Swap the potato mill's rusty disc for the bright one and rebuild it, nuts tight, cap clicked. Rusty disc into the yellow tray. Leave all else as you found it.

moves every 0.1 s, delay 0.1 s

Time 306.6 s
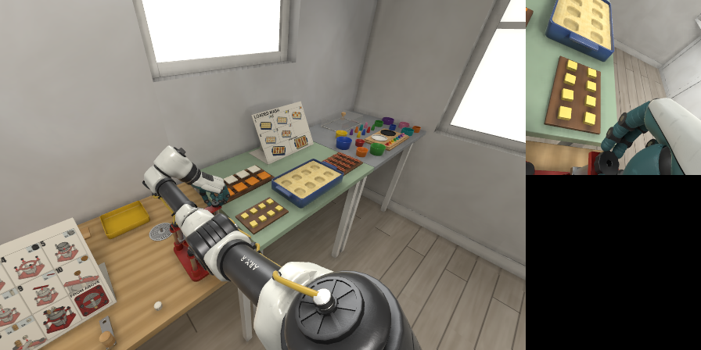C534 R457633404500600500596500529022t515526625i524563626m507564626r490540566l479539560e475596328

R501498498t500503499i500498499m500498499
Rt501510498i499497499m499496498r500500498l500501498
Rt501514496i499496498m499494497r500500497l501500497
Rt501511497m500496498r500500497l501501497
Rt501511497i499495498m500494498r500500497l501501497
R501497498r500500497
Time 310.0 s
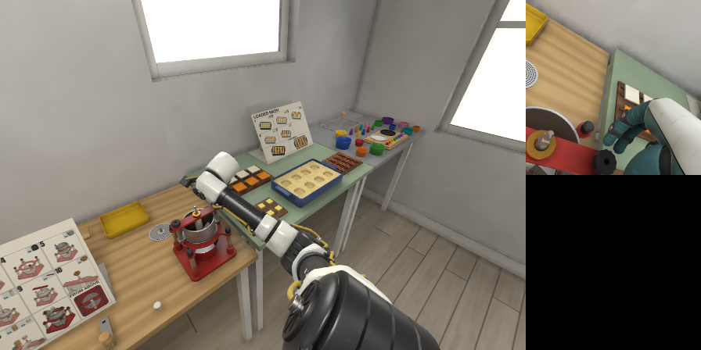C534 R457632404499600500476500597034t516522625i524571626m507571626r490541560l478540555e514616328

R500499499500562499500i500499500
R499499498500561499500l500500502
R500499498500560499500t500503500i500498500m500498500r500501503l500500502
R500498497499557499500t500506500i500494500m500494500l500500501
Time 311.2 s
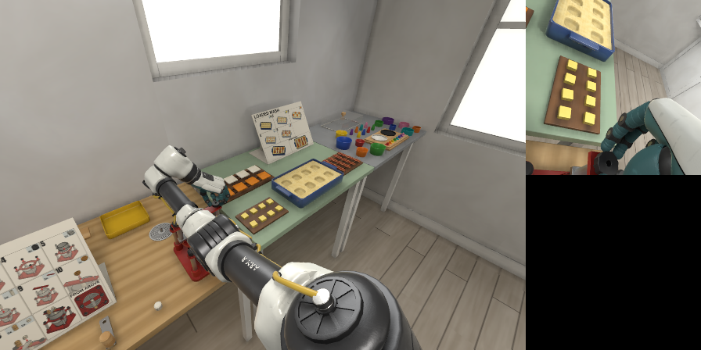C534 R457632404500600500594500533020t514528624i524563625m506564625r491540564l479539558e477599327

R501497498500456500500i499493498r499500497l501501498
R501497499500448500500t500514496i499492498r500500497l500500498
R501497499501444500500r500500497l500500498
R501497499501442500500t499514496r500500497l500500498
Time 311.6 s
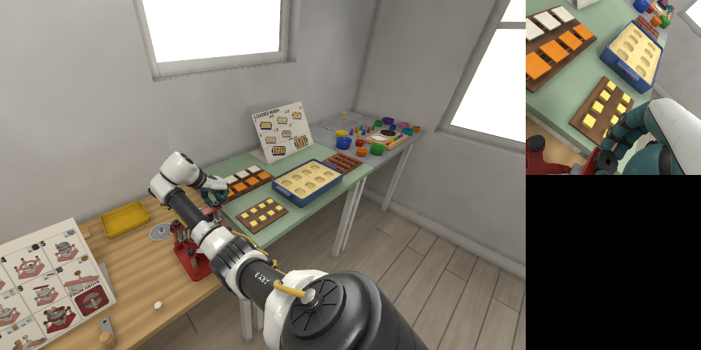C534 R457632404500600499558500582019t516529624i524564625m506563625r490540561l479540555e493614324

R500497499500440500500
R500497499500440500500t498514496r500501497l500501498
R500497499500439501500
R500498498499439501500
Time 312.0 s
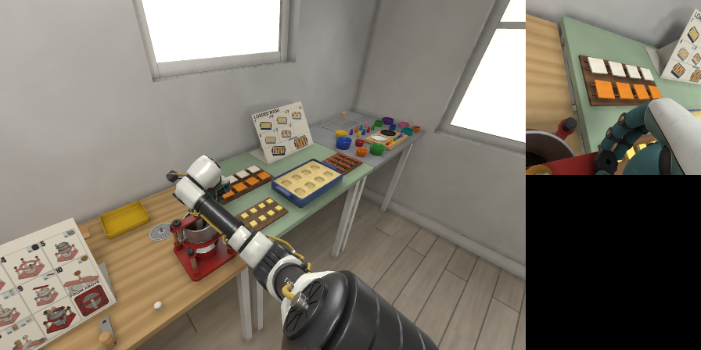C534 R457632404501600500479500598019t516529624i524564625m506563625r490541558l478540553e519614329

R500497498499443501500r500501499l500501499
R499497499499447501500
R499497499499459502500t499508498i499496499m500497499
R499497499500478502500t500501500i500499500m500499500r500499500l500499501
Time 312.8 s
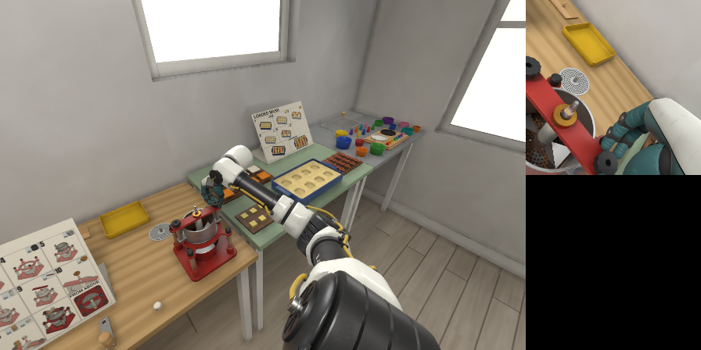C534 R457632403500600500423500564026t515526625i524567626m506567625r490541557l478540552e531606334

R500499500500558500500r500500505l500499503
R500499499500561500500m501501500r500500504
R500499499500562500500r500500503l500500502
R500499499500562499500r500500502
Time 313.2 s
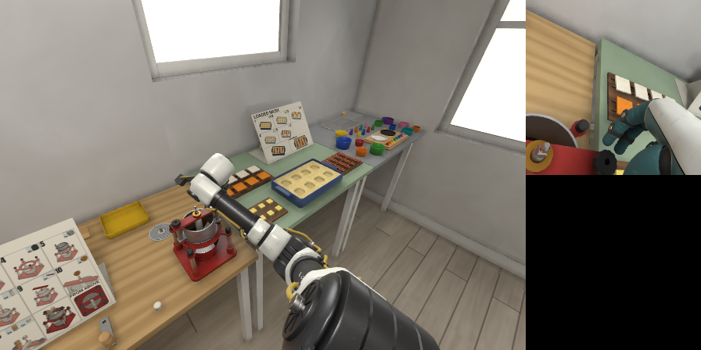C534 R457632404499600499480500598033t515523625i524571626m506570625r490540561l478540555e516615329

R499499498500561499500i499499500r500500502
R499498498500561498500r500500502l501500502
R500498497500559498500t500506500i500494500m500495500r500500503l501499503
R501497498500552499500i500494500
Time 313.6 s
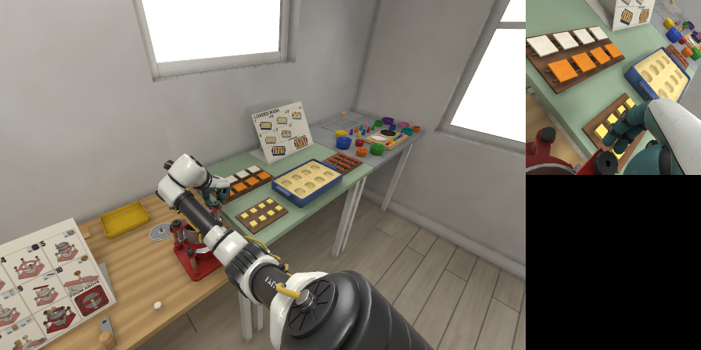C534 R457632404499600500567501574033t515523625i523570626m507570625r490540564l479539558e485609325

R501498497500546499500t500506500i500494500m500495500l500500501
R501497498500530499500t500501500i500493500m500495500
R501497498i500496500m500495500
R501498498t501504499i500498499m500499499
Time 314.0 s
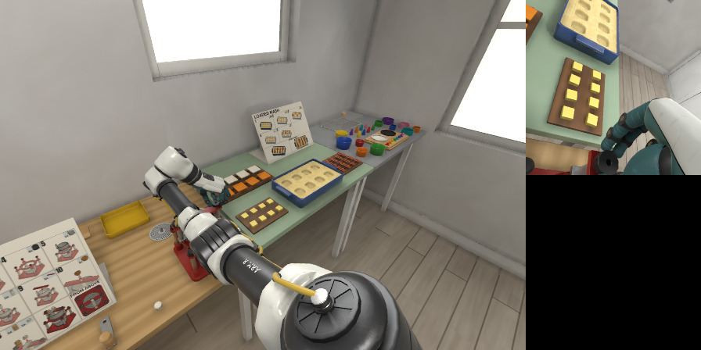C534 R458632404500600500595500530022t514526625i524563626m507564626r490540566l479539560e475596328

Rt502511497i499497498m500498498r500500498l500500499
Rt502516496i499495498m499495498r500500497l501500497
Rt502517496i499493498m499493498
Rt501515496i499492498r500500497l501500497
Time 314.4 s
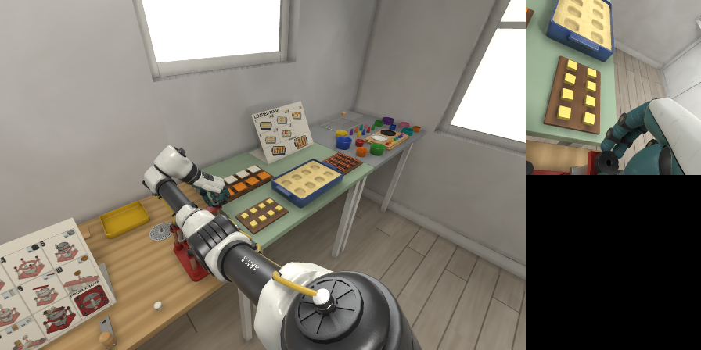C534 R457632404500600500595500530020t515528624i524563625m506564625r490540564l479539558e475596328

R501497498500494500500r500500497
R501497498500480500500m500494497l500500498
R501498499500465500500r500500497l500500498
R501498499500454501500
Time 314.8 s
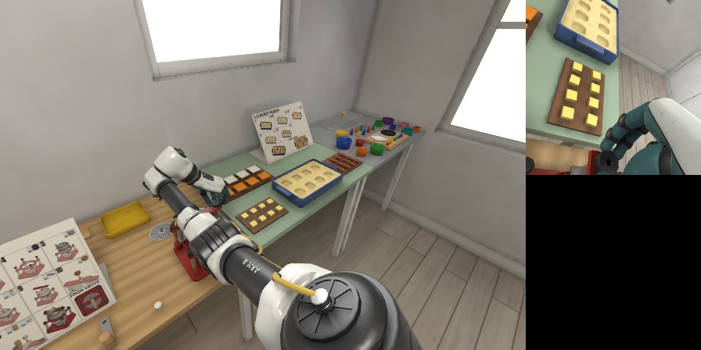C534 R458632404500600500589500545019t515529624i524563626m506564625r491540561l479539555e480604326

R501497499500447501500r499500497l500501498
R501497498501443500500
R501497499501441500500
R500497499500440500500r500501499l500501499
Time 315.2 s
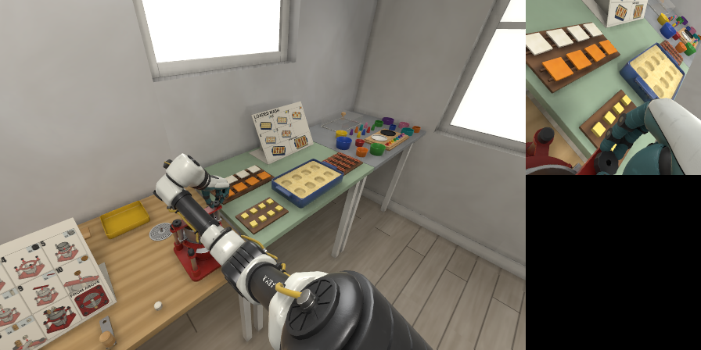C534 R457632404501600500536500593019t515529624i524563626m506563625r490540558l479540553e501616325

R500497499500439500500
R500498498500439501500
R500498498499439501500t500515496r500501499l500501499
R500497498499443501500
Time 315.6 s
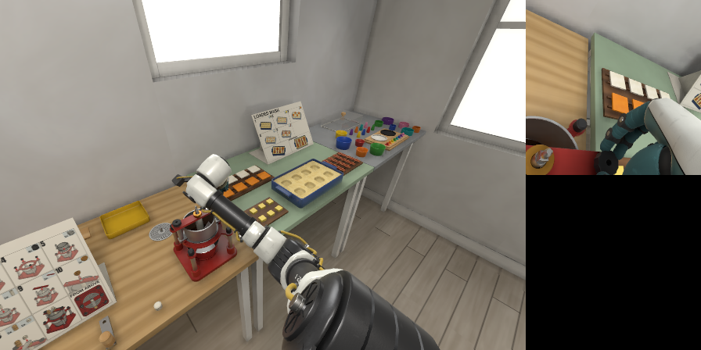C534 R457632404501600501456500590019t515529624i524563626m506563625r490541557l478541552e526611332

R500497499499448501500t500514496
R499497499499463502500t500507498i499496499m500497499
R499497500499482502500t501500500i500501500m500499500r500500501l500499501
R500497499500507501500t501498500i500502500m500502500
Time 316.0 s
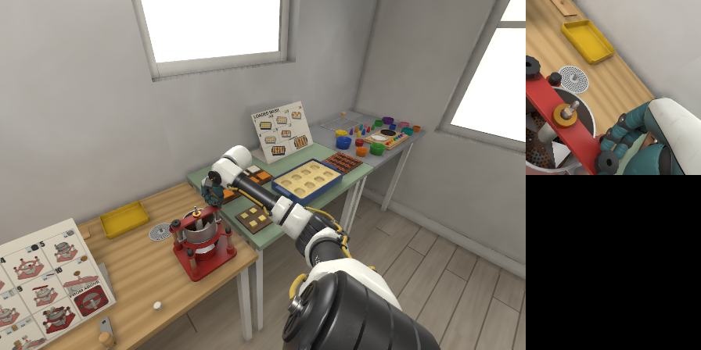C534 R457632403501600500413501550020t514529624i524563626m506564625r490542556l478542551e532603337

R500498499500529500500t500496500i500505500m500504500
R500499498500545500500t500494500i500508500m500507500r500500502l501500502
R500499499500554501500t500496500i500506500m500505500r500498503l501498503
R500498499500559500500r500499506l501498505
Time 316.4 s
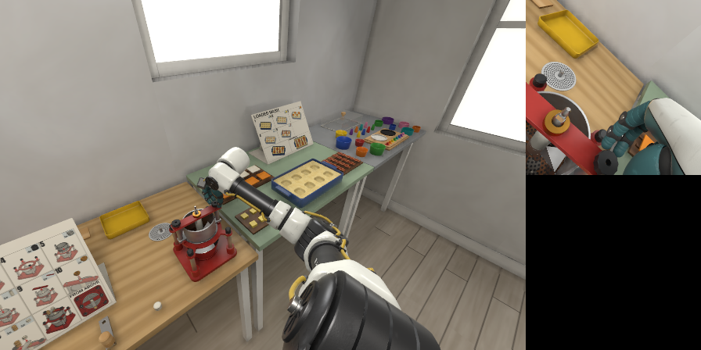C534 R457632404500600500438500578032t515523625i524570626m506569625r490541559l478541553e527610332

R499498500500561500500
R499499499500562499500i499499500r500500504l500500503
R499499498500561499500t500501500
R499499498500561499500r500500502l500500502
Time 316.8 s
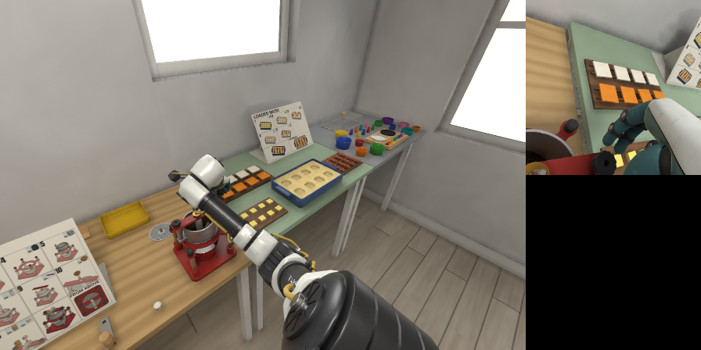C534 R457632404499600500516501599034t515522625i524571626m506571625r490540564l478539558e501616325

R500498498500561499500
R500498498500558499500t500506500i500494500m500495500
R500498498500550499500
R501498497500543499500t500505500i500493500m500495500
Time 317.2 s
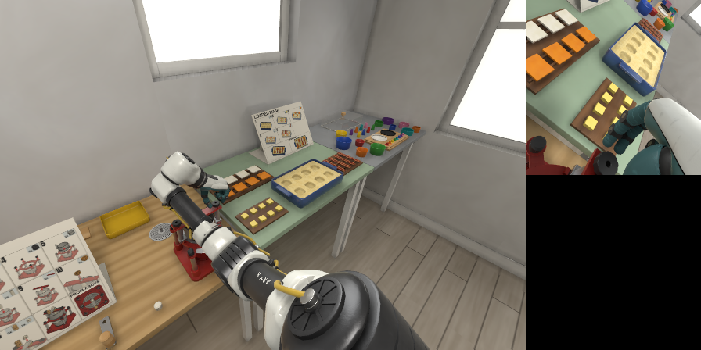C534 R457632404499600500582501558027t515526625i523567626m506568625r490540566l478539559e481604326

R501498497500527499500t500500499i500493500m500495500
Ri500496499m500495500
Rt501499500i500499499m500495500
R500497498500496500500t501506499i500496499m500500499
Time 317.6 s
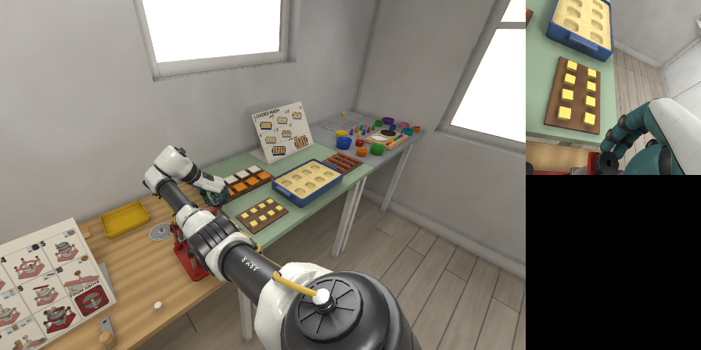C534 R458632404500600500596500529022t514525624i524562626m506563625r490540566l478539559e475596328

R500497498500483500500t502512498i499494499m500499499r500500498l501501498
R500498498500469500500t501513497i499493498m500498498r500500497
R501498498500457500500t501510498m500496498r500500497l501500497
R501498499500450500500t500510498i499492498r500500497l500500498
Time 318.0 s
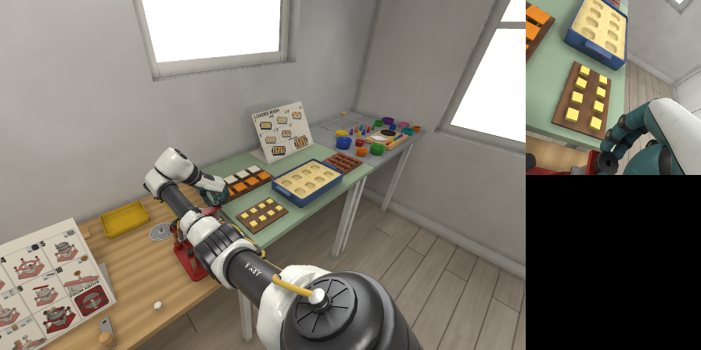C534 R458632404500600500584500554019t515528624i524562626m506563625r490540564l479540558e483607325

R501498499500443500500r500500497l500500498
R501498499500441500500t500512497m500496499r500500497l500500498
R500498499500440500500t500514496i498491497m500495498r500500497l501501498
R500498498500440500500t501515496l500501498
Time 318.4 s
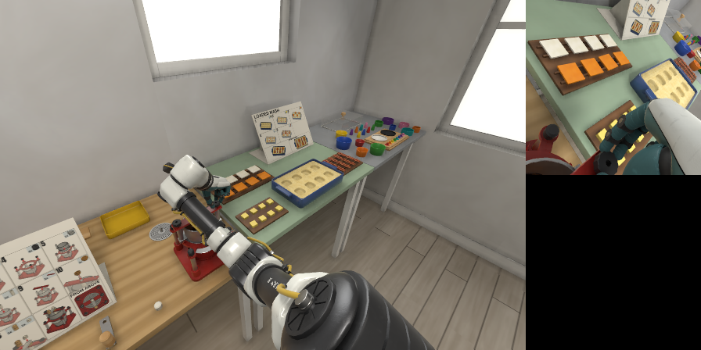C534 R457632404500600500532500595019t515528624i524562626m506563625r490540561l479540555e499616325

R500498498500439501500m500495498r500501497l500501498
R500498498499439501500l500500498
R500498498499442501500t500514496l500501498
R500498499499447501500r499501499
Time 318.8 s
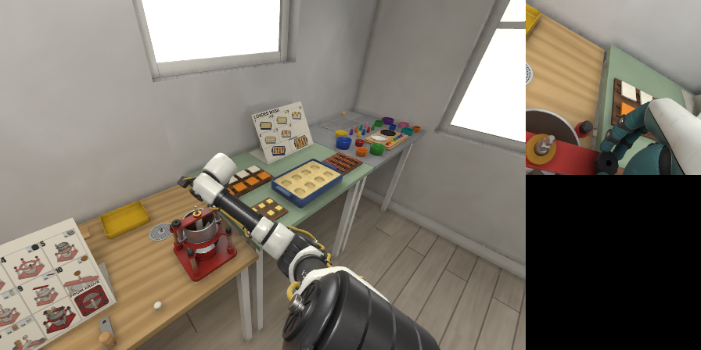C534 R457632404501600500443500582019t515528624i524562626m506563625r490541557l479541552e529608333

R500497499500458501500t500509498i499494498m500497499r500501500
R500497499500476501500t500501500i500499500m500499500r500500501l500499501
R500498499499499501500t501498500i500502500m500502500l500499501
R501498499499523501500t501496500i500504500m500504500r500499500
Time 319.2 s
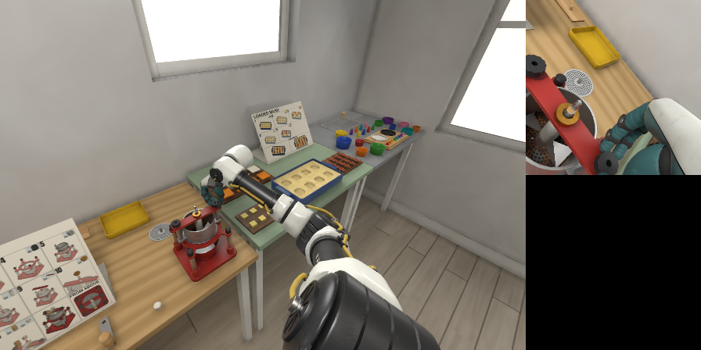C534 R457632403501600501411500546020t515528624i524562626m506563625r490542557l478541551e533602337

R501499499500541500500t500494500i500510500m500507500r500499501l501500501
R500498499500553500500i499510499m500506500r500500503l501498503
R499498499500558500500t500499500i499506499r500500504l501499505
R499498500500560500500i500500499m500501500
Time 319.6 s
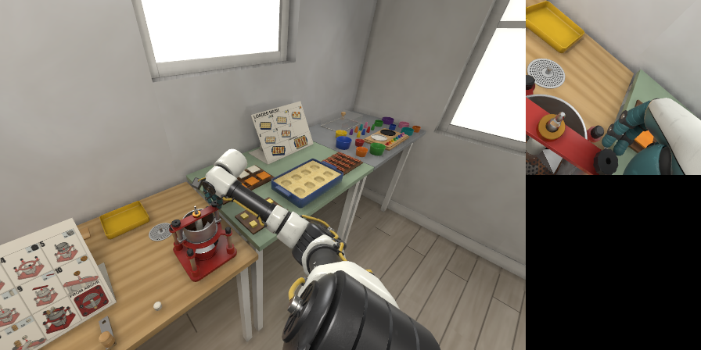C534 R457632404500600500450500587035t515522625i524572626m506570625r490541560l479539554e523612331

R499499499500560499500i500498500r500500502l500500503
R500499499500561499500r500500502
R500499498500561499500l500500502
R500499498500561499500r500500502
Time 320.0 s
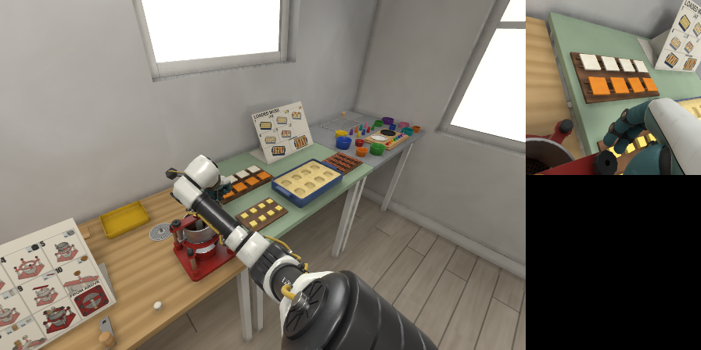C534 R457632404499600500530501595033t515523624i523571625m506571625r491540563l479539558e497615325

R500498498500559498500t500505500i500496500m500495500r500500503
R500497498500552498500l500500501
R500497498500546499500t500505500i500495500m500495500
R500498497500531500500t500500499i500495500m500495500
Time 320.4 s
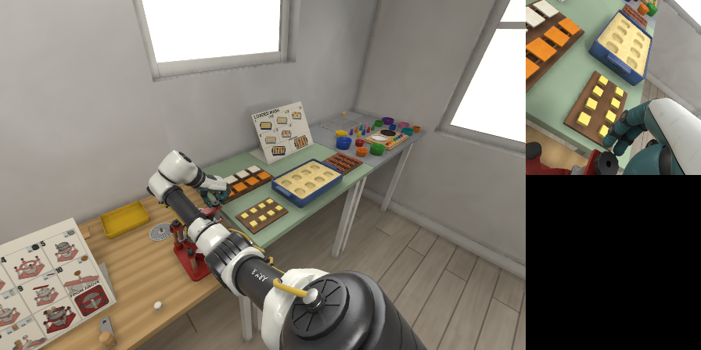C534 R458632404500600500584500554027t515526625i523568625m506567625r491540566l479539559e481605326

R501497498500515500500t500499500i500495500m500495500
Ri500495500m500500499
Ri500495500m500501500
Rt501503499i500499499m500498499
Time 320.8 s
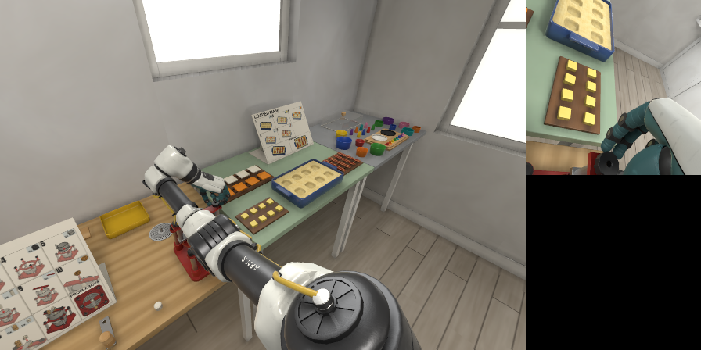C534 R458632404500600500596500529023t514525625i524563626m506564625r491540566l479539560e475596328

Rt501508498i499497499m500495499r500500498l500500499
Rt501509498m500495499r500500497l501500497
Ri499495499m500495499
Rt500509498r499500497l501501497
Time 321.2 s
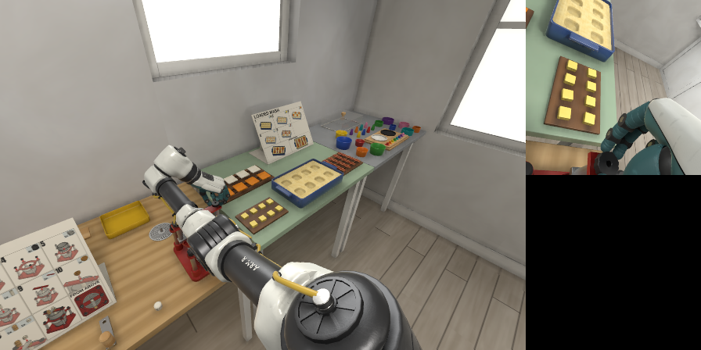C534 R457632404500600500596500530021t515527624i523563626m506563625r491540564l479539558e475596328

R501498498500489500500i499495498m500494498r499500497
R500498498500473500500r500500497l500500498
R501498498500460500500r500500497l500500498
R501498498500451500500
